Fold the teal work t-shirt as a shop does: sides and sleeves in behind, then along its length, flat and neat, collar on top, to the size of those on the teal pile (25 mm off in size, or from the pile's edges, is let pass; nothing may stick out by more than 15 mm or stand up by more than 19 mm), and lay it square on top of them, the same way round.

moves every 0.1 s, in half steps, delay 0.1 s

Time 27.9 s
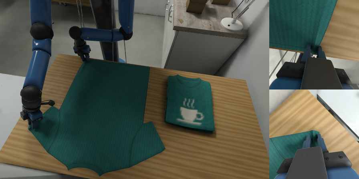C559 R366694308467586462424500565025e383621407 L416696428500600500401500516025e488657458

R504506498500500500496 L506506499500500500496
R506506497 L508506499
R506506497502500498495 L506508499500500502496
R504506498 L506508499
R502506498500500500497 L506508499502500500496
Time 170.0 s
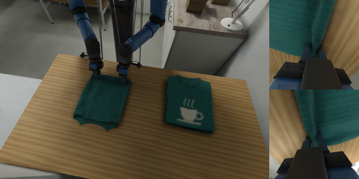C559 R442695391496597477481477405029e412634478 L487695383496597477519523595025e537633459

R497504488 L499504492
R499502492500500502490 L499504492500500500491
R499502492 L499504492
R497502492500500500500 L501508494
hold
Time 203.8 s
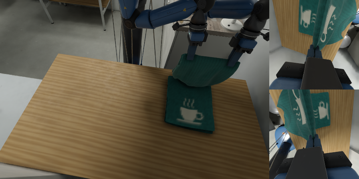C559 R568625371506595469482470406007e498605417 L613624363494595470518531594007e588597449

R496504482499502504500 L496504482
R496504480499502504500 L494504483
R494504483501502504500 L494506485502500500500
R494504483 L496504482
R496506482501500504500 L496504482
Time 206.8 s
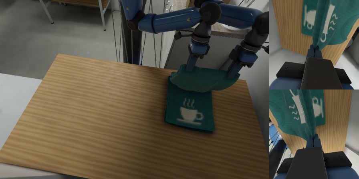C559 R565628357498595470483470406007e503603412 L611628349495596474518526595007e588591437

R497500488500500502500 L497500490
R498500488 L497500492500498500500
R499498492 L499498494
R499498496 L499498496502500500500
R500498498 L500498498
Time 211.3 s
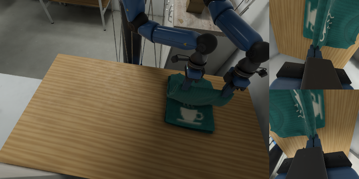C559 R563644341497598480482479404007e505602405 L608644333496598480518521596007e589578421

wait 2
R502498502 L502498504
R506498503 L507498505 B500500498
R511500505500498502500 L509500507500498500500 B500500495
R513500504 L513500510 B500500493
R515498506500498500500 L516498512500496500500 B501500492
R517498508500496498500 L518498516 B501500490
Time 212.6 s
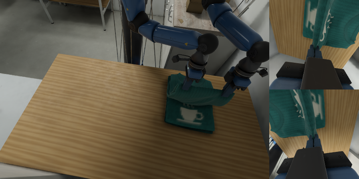C559 R563644342496598480482479404007e506600405 L609644334496598480518521596007e590582422

R534500514500492498500 L536500526502492500500 B501500481
R536500516500492498500 L538500527502492500500 B501500480
R536498518502492500500 L540500531500492500500 B501500479
R539498519502490500500 L540500533500490500500 B501500479
R541498519500490500500 L542498533500490498500 B501500478
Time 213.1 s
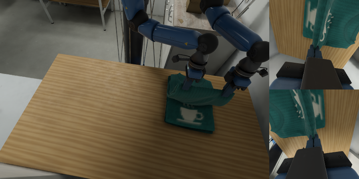C559 R564644342496598480482479404007e505599404 L609644333496598480518521596007e589586422

R541500519500490500500 L545498535502492498500 B501500477
R541500519500490500500 L545500535502492500500 B501500476
R541498519500492500500 L545500535500490500500 B502499476
R543500519500492500500 L545500535500490500500 B502499476
R543500519500490500500 L545500535502490500500 B501500476
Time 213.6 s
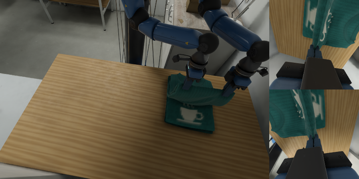C559 R564643342496598480483479404007e505597405 L609643334496598479517521596007e589591422

R543498521500490500500 L545498535502490500500 B501500476
R541498521500490498500 L545498537500490500500 B501500477
R541498519500490498500 L543498535500492500500 B501500477
R539500519500490500500 L541500535502492500500 B501500477
R539500519500492500500 L540500531502490500500 B501499478
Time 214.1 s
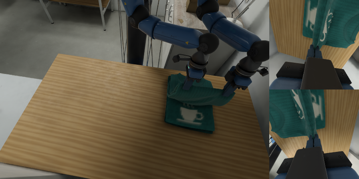C559 R564644342496598479483479404007e505595405 L610644334496598480517521596007e588594422

R538500517502492500500 L540500531500490500500 B501499479
R536498516502492500500 L538500529500492498500 B501500480
R532498516500492500500 L536500528502494498500 B501500481
R532498516500492500500 L536500528502494500500 B501500482
R530500514500494498500 L531498524500492500500 B501500483
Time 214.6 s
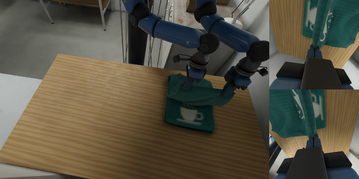C559 R564644342496598480483479404007e506592405 L610644334497598480517520596007e587597421

R526500513500494498500 L529498523500494500500 B501500485
R524500511500494500500 L525500521500496500500 B501500486
R521498509500496500500 L522500517500494500500 B500500488
R519498508500496500500 L520500516 B500499489
R515500508 L518498514502496500500 B501499491
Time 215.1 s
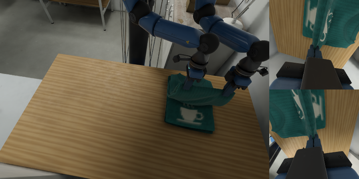C559 R565644342497598480483479404007e506590406 L610644334496598479517521596007e586598421

R511498507500498500500 L511498511 B501500493
R509498505500498500500 L509498507 B500500495
R506500503 L507500505 B500500497
L504500503500498500500
hold
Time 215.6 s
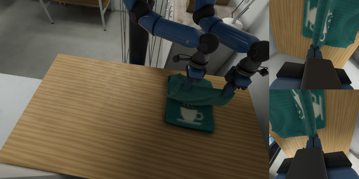C559 R564644342496598480483479404007e506590406 L610644334496598480517520596007e585599420

hold
hold
hold
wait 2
R500502500 L500502498
R498504498 L498504496
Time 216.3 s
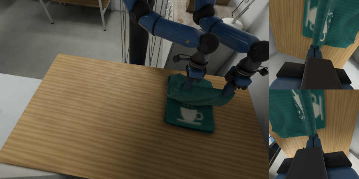C559 R564644342496598480483479404007e506590406 L610644334497598480516521597007e585599420

R497506494498500500500 L497506494
R497508492 L497506494498500500500
R497512492498500500500 L495510493
R495512491498502500500 L495514491498502500500
R495516489498502500500 L494514487496502501500
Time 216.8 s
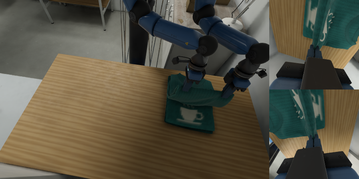C559 R564646340496598478483478404007e506589406 L609646332496598479516522596007e585598420

R494516487496500501500 L494516485
R494518487496500501500 L492518487498502500500
R494520487496502501500 L492518487496502501500
R494518487496502501500 L494518487
R495518489 L496518486496502501500
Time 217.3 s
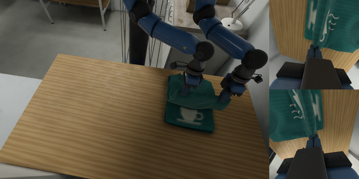C559 R563651337495597476482475405007e506589405 L608651329495597476518525595007e585598419

R494520487496500501500 L496518486
R496520486 L496520486496500501500
R497520488496500501500 L496520486496500501500
R496518486494500501500 L497518488496500501500
R496518486494500501500 L496518486496500501500
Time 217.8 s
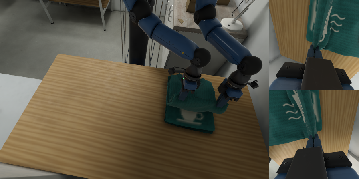C559 R561657333495596473482472406007e506588403 L607656325495596472518528594007e585597417

R498518488496500501500 L498520486494500501500
R498520488496500501500 L498520486494500501500
R497520488494500501500 L498520488496500501500
R497520488494500501500 L497518488496500501500
R498518488494500501500 L497518490496500501500
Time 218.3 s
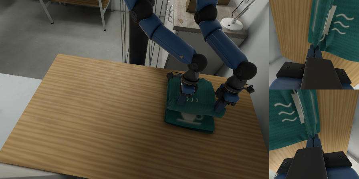C559 R561662330494595468482468407007e508586401 L606662321494595468518532593007e586596415

R498516488 L497518490496502501500
R497516492496502501500 L497516490496502501500
R497514492 L499512492496500501500
R499510494498500500500 L499510494496500501500
R499506496498500500500 L499508496
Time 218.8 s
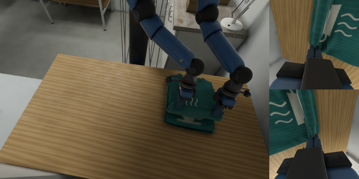C559 R560667327493593465482464408007e510583399 L605667318493593465518536592007e586595413

R498506498498500500500 L498506498498500500500
R500502498 L498502498
hold
L500498500
hold
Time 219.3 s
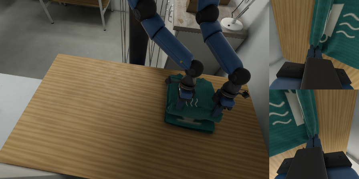C559 R560668326493593464482463409007e511582398 L605668317493593463518537591007e586595413

hold
hold
R498500500
L498500500
hold
hold
L500498500
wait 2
R498498500
Re497512504 L500498500e498508502
R500498500e495520507 Le499516504
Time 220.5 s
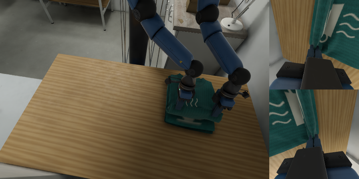C559 R560668326493593464482463409007e510583398 L605668317493593463518537591007e586595413

Re495524507 Le499520504
Re493526507 Le499520504
Re493530507 Le499524504
Re493534507 Le499528504
Re493536507 Le499530504
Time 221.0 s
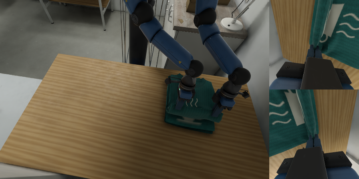C559 R560668326493593464482463409007e509589400 L605668317493593463518537591007e586600414

Re493538507 Le499532504
Re493540507 Le499536504
Re495542507 Le498538502
Re495544505 L500498500e500538502
Re497544504 Le500540500
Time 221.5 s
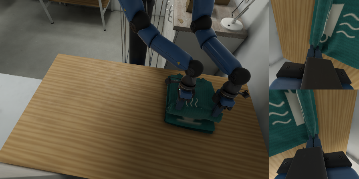C559 R560668326493593464482463409007e507600402 L605668317493593463518537591007e585609415

Re498544502 Le500540500
Re498542502 Le500540498
Re500542500 Le502538498
Re500540500 Le501538496
Re502540500 Le501538496
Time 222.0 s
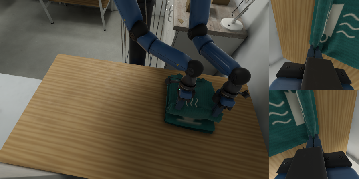C559 R560668326493593464482463409007e506612402 L605668317493593463518537591007e585621415

Re502540498 Le501538494
Re504538498 Le501538494
Re504538498 Le503536492
Re504536498 Le503536492
Re505536495 Le503534492
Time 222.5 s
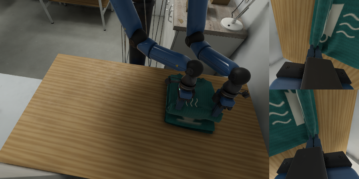C559 R560668326493593463482463409007e506623402 L605668317493593463518537591007e586631413

Re505536495 Le503534490
Re505536495 Le503534490
Re505534495 Le503534490
Re507532495 Le504532487
Re507532493 Le504532487
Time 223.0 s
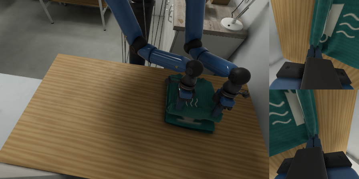C559 R560668326493593464482463409007e508633401 L605668317493593463518537591007e587641411

Re507532493 Le504532487
Re507528495 Le502528488
Re505522495 Le503520490
R500500500e505516495 Le503516492
Re504514498 Le501514494
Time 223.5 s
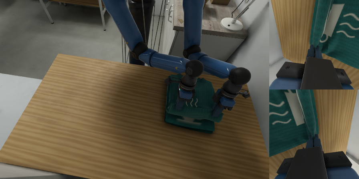C559 R560668326493593464482463409007e509641399 L605668317493593463518537591007e588649407

Re504512498 Le501512496
L500502500
R498502500e502508500 Le500506498
hold
hold
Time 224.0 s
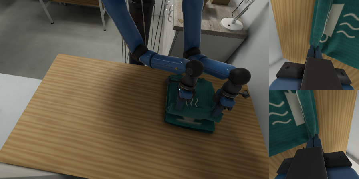C559 R560668326493593463482463409007e510644398 L605668317493593463518537591007e588651406

hold
hold
R500502500 L498502500502500500500
R500504498502500500500 L498504498504500499500
R499506494506500499500 L499506496506500499500
R499508494508500499500 L499508494508500499500
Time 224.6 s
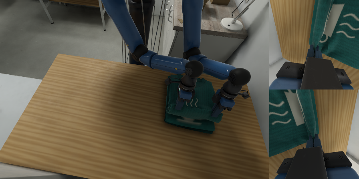C559 R560669326493593464482463409007e510644398 L605669317493593465517536592007e588651405

R499510492510500499500 L497510492510502497500
R499512492512500497500 L497512492510502497500
R499514490512500497500 L499514490512500498500
R497514490512500497500 L499514490512500498500
R499514490512500498500 L499514490512500497500
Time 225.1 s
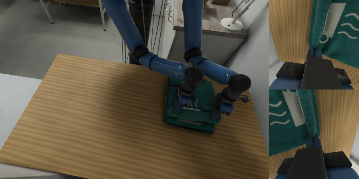C559 R559672323495596473482473405007e510641394 L604672315495596473518527595007e588648401

R499514490514500498500 L497514490514500496500
R499514490514500496500 L497512490516500496500
R497514490514500496500 L499514492516500496500
R497514492516500496500 L499514492516500498500
R499514492518500496500 L497514492516500498500
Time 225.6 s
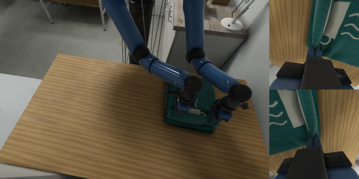C559 R559676320497599486481486403007e510636388 L604676312498599486519514597007e588642394

R499514492518500496500 L497514492518500496500
R497514492518500496500 L499514492518500496500
R499514492516500498500 L499512492516500496500
R499512492514500498500 L497512494516500496500
R499510494514500496500 L499512494514500496500
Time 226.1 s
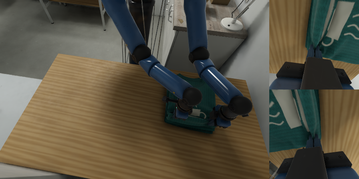C559 R558680318500600502481502402007e511628381 L603680309500600502519498598007e587634386

R498510496512500497500 L499510496512500498500
R498506496508500499500 L500508498508500499500
R498506498506500499500 L500508498506500499500
hold
hold
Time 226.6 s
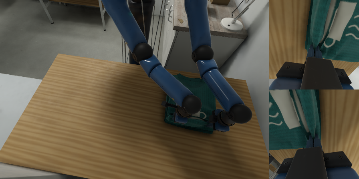C559 R558682317502599512482512402007e511622376 L603682308502599512519488598007e587626380

R500502500
hold
R500502498500500500507 L500502500500500500507
L500502498
R500502498498500500515 L499502496498500500515
R499502496 L499502494
